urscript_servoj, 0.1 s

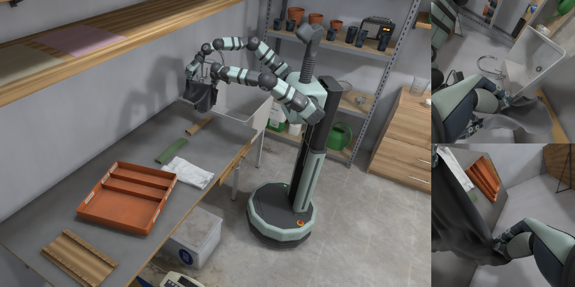R joints 133 27 41 62 32 -33 -81, 679 -242 1200, 24 -16 -96, 73 68 7, 0, tips 14 33 104, 18 43 106, 4 41 105, -11 38 103. L joints 127 -6 45 56 -14 -55 -72, 540 -144 1194, 21 -17 -96, 32 94 -10, 0, tips 8 -36 104, 18 -38 104, 1 -44 106, -10 -38 101. Torso joints 783. Base. Camera 740 1450 2039, -11 -78 -62, -99 11 3
servoj([2.3171, 0.4662, 0.7103, 1.0830, 0.5549, -0.5770, -1.4202]) # right
rq_move(255) # right
set_thumb([0.014, 0.033, 0.104]) # right
set_index([0.018, 0.043, 0.106]) # right
set_middle([0.004, 0.041, 0.105]) # right
set_ring([-0.011, 0.038, 0.103]) # right
servoj([2.2195, -0.0971, 0.7815, 0.9781, -0.2445, -0.9667, -1.2556]) # left
rq_move(255) # left
set_thumb([0.008, -0.036, 0.104]) # left
set_index([0.018, -0.038, 0.104]) # left
set_middle([0.001, -0.044, 0.106]) # left
set_ring([-0.010, -0.038, 0.101]) # left
set_torso([0.783])
set_base([0.000, 0.000, 0.0000])

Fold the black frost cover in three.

servoj([2.3701, 0.5223, 0.7171, 1.1926, 0.5824, -0.5820, -1.4076]) # right
rq_move(254) # right
set_thumb([0.018, 0.067, 0.083]) # right
set_index([0.015, 0.018, 0.092]) # right
set_middle([0.005, 0.031, 0.099]) # right
servoj([2.2756, -0.0668, 0.8039, 1.1011, -0.2132, -0.9521, -1.2518]) # left
set_thumb([0.018, -0.070, 0.082]) # left
set_index([0.015, -0.020, 0.093]) # left
set_middle([0.004, -0.033, 0.099]) # left
set_ring([-0.009, -0.035, 0.100]) # left
set_torso([0.782])
set_base([0.000, 0.000, -0.0002])
